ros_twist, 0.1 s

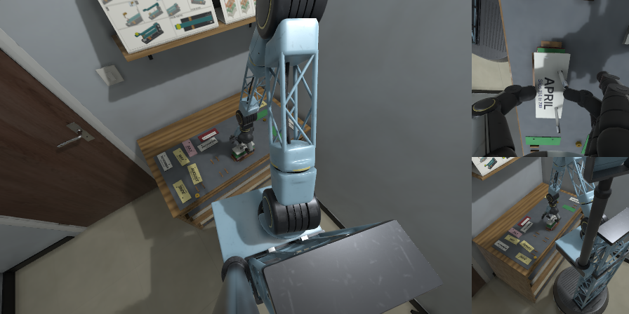R 535 -22 894, 2 1 -100, 95 32 2, 46, tips 0 -37 158, 30 95 177, 0 33 160, -30 94 176. Base. Camera 5 184 1736, 48 -14 -87, -28 -96 0

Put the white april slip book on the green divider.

twist: {linear: {x: -0.003, y: 0.008, z: -0.078}, angular: {x: 0.00, y: 0.00, z: 0.00}}
gripper: {position: 0.031}
thumb: {thumb_x: 0.000, thumb_y: 0.000, thumb_z: 0.000}
index: {index_x: 0.000, index_y: 0.000, index_z: 0.000}
middle: {middle_x: 0.000, middle_y: 0.000, middle_z: 0.000}
ring: {ring_x: 0.000, ring_y: 0.000, ring_z: 0.000}
cmd_vel: {linear: {x: 0.000, y: 0.000}, angular: {z: 0.00}}
